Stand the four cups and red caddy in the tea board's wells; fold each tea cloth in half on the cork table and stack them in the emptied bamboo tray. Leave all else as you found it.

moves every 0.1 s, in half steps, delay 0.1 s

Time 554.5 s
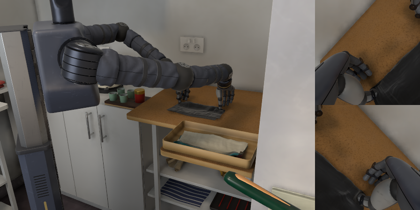C522 R571632580501600503531497595030t515525624i521569625m504569625r487570622l473571609e516570494 L527633603502600502434503425030t515476624i521431625m504431625r487430622l472429610e452551629

hold
hold
hold
R500496498 L498494500
R498492498 L498490498
R498486496 L496484496
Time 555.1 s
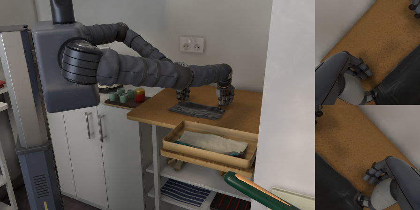C522 R571632580501600503531497595030t515525624i521569625m504569625r487570622l473571609e516570494 L527632604502600502434503425030t515476624i521431625m504431625r487430622l472429610e452551630

R496482492 L495482490
R491486486500498500500 L493486482
R485496479500494502500 L491494476
R485502479498494502500 L489500473498502502500
R487502481 L489504477e508496494
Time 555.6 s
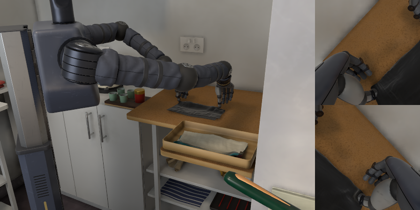C522 R569629576501600503529497596030t515525624i521569625m504569625r487570622l473571609e520570485 L526629599502600502434503425030t515476624i521431625m504431625r487430622l472429610e452550629

R489502487498498500500 L493504484
R493502490 L497500490
R496500496500498502500 L498500494
hold
hold
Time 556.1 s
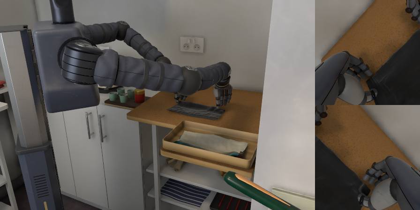C522 R567630573500600502527498596030t515525624i521569625m504569625r487570622l473571609e521571482 L524630596501600501434502425030t515476624i521431625m504431625r487430622l472429610e453550628

hold
Lt501493500i500491500m500491500r500491500l500491500
Lt501488500i500489500m500490500r500489500l501490500
Li500489500m500490500r500489500l501491499
Li500493500m500493500r500493500l500493499
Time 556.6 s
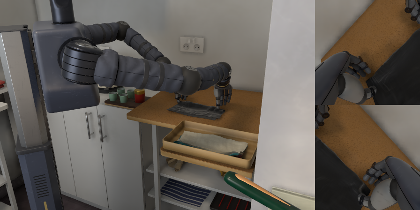C522 R567630574500600502527498596030t515525624i521569625m504569625r487570622l473571609e521571482 L524630596501600501434502425030t516466624i521421626m504422625r487420622l473419610e453550628

hold
hold
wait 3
Rt501512501i500512501m500510500r500511500l501508500
hold
Rt501510500i500511500m500510500r500511500l501507500
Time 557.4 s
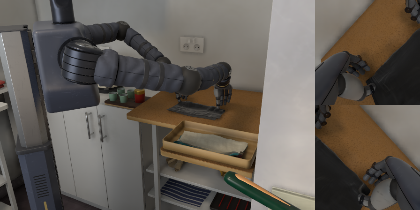C522 R567630574500600502527498596030t515530625i521576626m504574626r487575622l473576609e521571482 L524630596501600501434502425032t516464624i521417626m504418625r487416622l473414609e453550628

Rm500506500l500505500
Rr500503500
Rl499504500
Rl499504500
hold
Rl500501500
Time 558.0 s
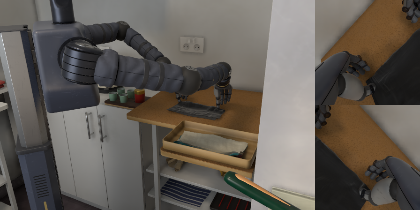C522 R567630574500600502527498596031t516537624i521583625m504582625r487583622l472586609e521571482 L524630596501600501434502425032t516464624i521417626m504418625r487416622l473414609e453550628

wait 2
R500502500 L500502500
R502506500 L500506500
R502510500 L502510500498500502500
R502512500498500500500 L504512500
R502512500 L504512500
R502512500 L502512500
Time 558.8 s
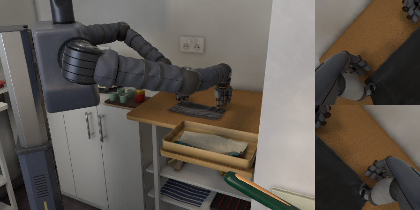C522 R568632574500600501527499596031t516537624i521583625m504582625r487583622l473586609e520572484 L525632596500600500434500425032t516464624i521417626m504418625r487416622l473414609e454551628

R502510500 L502510500
R502508500498500500500 L502508498
hold
hold
hold
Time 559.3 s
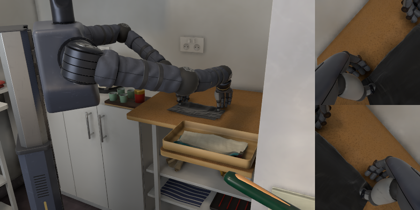C522 R568634574500600500527500596031t516537624i521583625m504582625r487583622l473586609e520572485 L525634596500600500434500425032t516464624i521417626m504418625r487416622l473414609e455552627

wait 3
R500502500
R500504500 L500502500
R500504500
R500504500
R500506500
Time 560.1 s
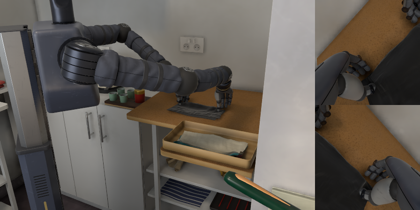C522 R568634574500600500527500596031t516537624i521583625m504582625r487583622l473586609e519572486 L525634596501600500434500425032t516464624i521417626m504418625r487416622l473414609e455552627

L500502500
R500506500
hold
L500502500
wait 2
L500502502498500502500
hold
